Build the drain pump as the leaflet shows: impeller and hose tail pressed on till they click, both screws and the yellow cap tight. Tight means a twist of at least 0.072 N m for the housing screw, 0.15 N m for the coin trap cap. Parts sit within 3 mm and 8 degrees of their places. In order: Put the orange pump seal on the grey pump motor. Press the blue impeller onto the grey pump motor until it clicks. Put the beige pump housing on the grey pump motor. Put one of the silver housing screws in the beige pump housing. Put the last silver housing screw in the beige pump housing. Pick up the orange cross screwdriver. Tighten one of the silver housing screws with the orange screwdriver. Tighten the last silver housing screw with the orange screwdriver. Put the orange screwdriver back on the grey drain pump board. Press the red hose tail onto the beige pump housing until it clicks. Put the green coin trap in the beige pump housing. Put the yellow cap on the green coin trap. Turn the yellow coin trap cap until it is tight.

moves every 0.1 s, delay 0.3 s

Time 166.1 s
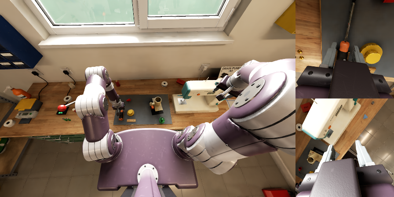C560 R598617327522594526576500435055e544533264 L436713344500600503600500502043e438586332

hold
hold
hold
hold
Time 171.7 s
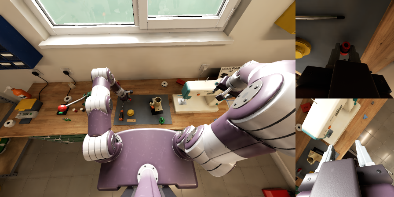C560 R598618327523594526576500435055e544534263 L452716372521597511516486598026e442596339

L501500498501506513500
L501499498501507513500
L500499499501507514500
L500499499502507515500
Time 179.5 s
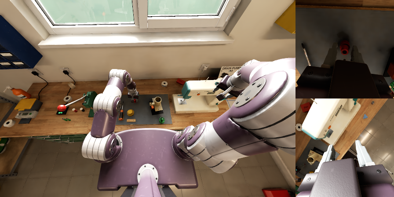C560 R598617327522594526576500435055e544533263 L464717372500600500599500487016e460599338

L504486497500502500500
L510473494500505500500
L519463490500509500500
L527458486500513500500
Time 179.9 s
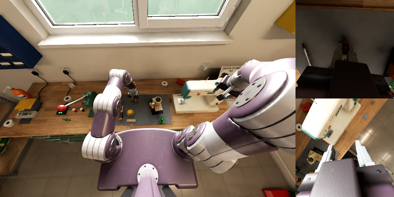C560 R598617327522594526576500435055e544533263 L464716372500600500599500486016e460597337

L533458483499517500500
L537460481499519500500
R499499499 L540463479499519500500
L542468478499520500500
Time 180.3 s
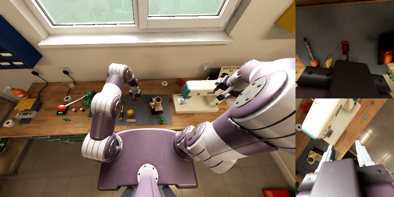C560 R598617327522594526576500435055e544533263 L473701368500600501596500472016e467582331

L544476478499521499500
L542486478499520499500
L534498482499516499500
L525506487500512500500
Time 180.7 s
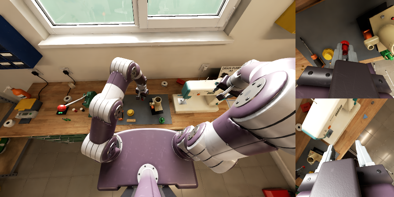C560 R598617327522594526576500435055e544533264 L490686360499600500584501446016e477571322

L513507493
L503503496500502499500
hold
hold
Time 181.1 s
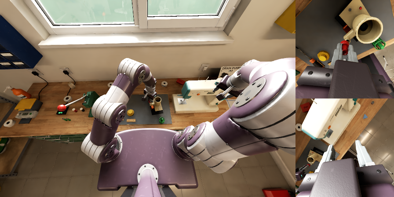C560 R598617327522594526576500435055e544533264 L503686354499600500571501430016e484572320

L499504499
L499508500
L499510500
L499508500
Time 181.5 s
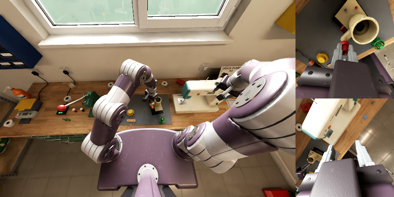C560 R598617327522594526576500435055e544533264 L504687354500600500571500429016e484572320

L499507499
L499507499
L499507499
L499507499
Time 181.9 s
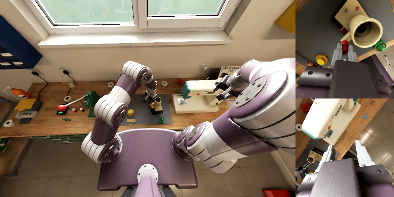C560 R598617327522594526576500435055e544533264 L503691354500600500571500429016e484575321

hold
hold
hold
L500501499
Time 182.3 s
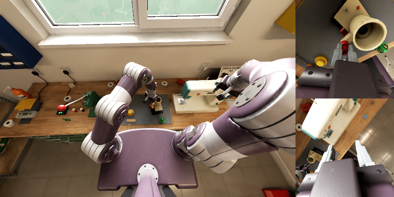C560 R598617327522594526576500435055e544533264 L503693354500600500570500429016e485577322

L500498499
hold
hold
hold
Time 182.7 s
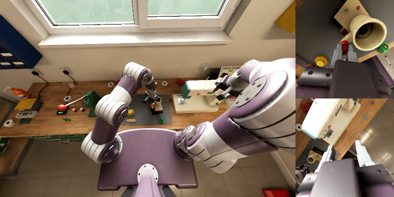C560 R598617327522594526576500435055e544533264 L504693354500600500570500429016e485577322

L499497499500500500515
L499497499500500500514
L499498499
L499500499
L499498499
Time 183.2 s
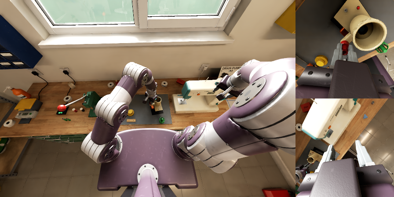C560 R598617327522594526576500435055e544533264 L503693354500600500570500429031e485576322

L499487499
L499476499
L499472498
L499476498
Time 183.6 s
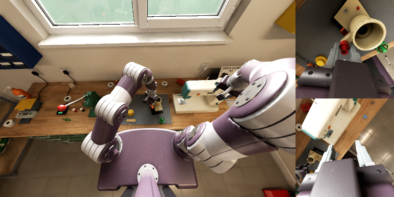C560 R598617327522594526576500435055e544533264 L503692354500600500570500429030e484575321

L499485499
hold
L499499499
hold
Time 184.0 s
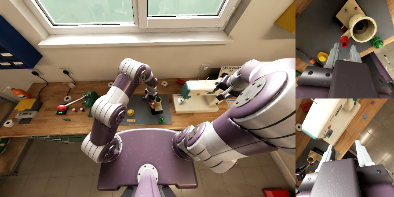C560 R598617327522594526576500435055e544533264 L504682354500600500570500429030e483568318

L501499497501500499505
L509500489508501495500
L518500479514503491500
L526502466513505490500
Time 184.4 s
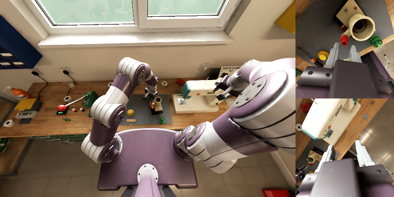C560 R598617327522594526576500435055e544533264 L504681354500600500571500429030e483568317

L531505458507506493500
L534513455503506495500
L533520456501506496503
Re500501500 L530526459501506495500e531517487
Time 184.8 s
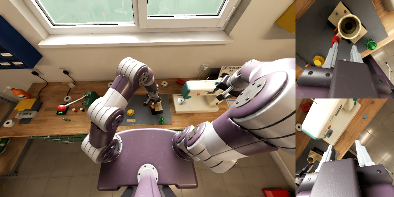C560 R598617327522594526576500435055e544533264 L512682344511598515567504426035e488564309

L528527464503505492500e530521488
L523526471504503492500
L514522480503502493500
L506513490
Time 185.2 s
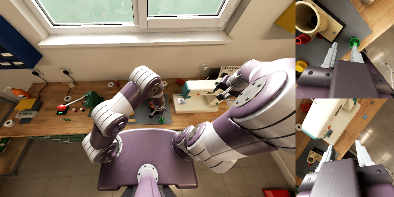C560 R598617327522594526576500435055e544533264 L525691328519597517561502421038e500570303

L501504496500500498500
hold
L499500500
L499502500
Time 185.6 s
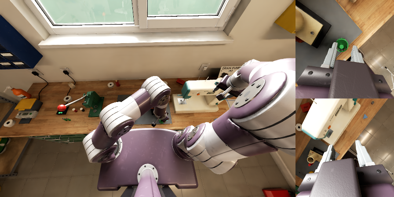C559 R598617327522594526576500435055e544533264 L531699321526594520559500419038e504576302

L495511502500499500500
L492521504500498500500
L493523503
L497517501
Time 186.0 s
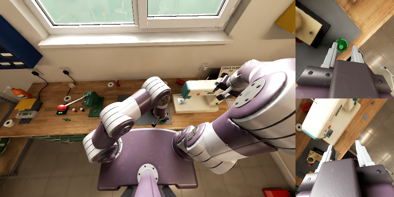C560 R598617327522594526576500435055e544533264 L531699321527594520559500420038e505578302

L498509500
hold
L499499499
hold
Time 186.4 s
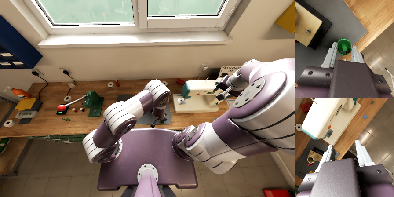C560 R598617327522594526576500435055e544533263 L529708322526595520561500421038e506585305

hold
L499499499
L499499498500500500462
hold
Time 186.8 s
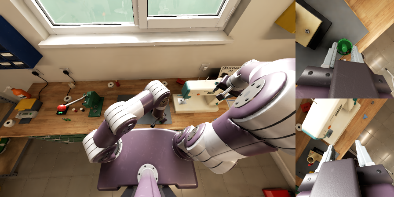C560 R598617327522594526576500435055e544533264 L529708322526594520561500421038e506585305

hold
hold
L499497500
L499482501
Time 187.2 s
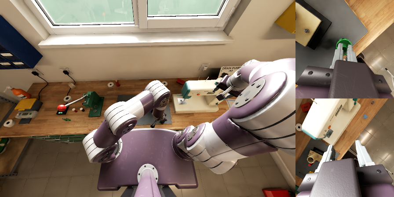C560 R598617327522594526576500435055e544533264 L529708322526595520561500421013e506585305

L499465502500499500500
L498450505500498500500
L497442508500497500500
L495438513500496500500
L493439520500495500500
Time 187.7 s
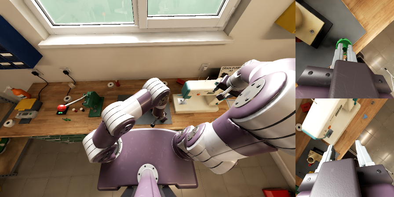C560 R598617327522594526576500435055e544533264 L529699323526594520561500421013e502573302

L490449533499492501500
L487461545499489501500
L484477555500487500500
L483491557500487500500
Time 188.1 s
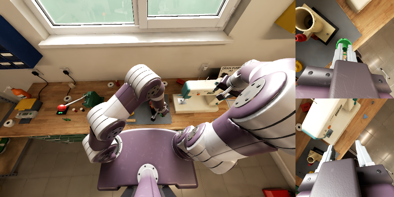C559 R598617327522594526576500435055e544533264 L527674329525594522566500425013e489555298

L485502548500490500500
L488506536501493500500
L492505518501496500500
L496501506501498500500
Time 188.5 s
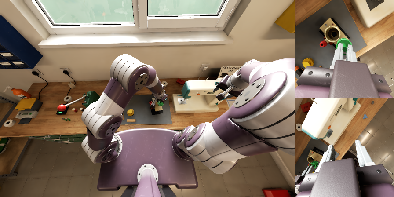C560 R598617327522594526576500435055e544533264 L521666351521595525578499438013e484556305

hold
hold
L499505498
L499512498
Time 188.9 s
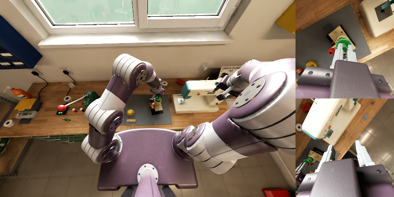C560 R598617327522594526576500435055e544533263 L519668358519595526581500442013e483558308

L499517499
L499518499
L499518499
L499517499
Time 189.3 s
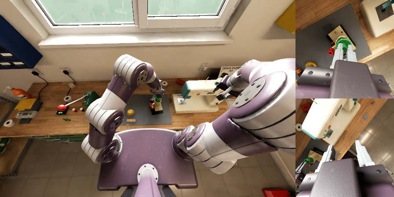C560 R598617327522594526576500435055e544533264 L519671357519595526581500442013e485561310

L499513499
L499510499
L499508499
L499507499
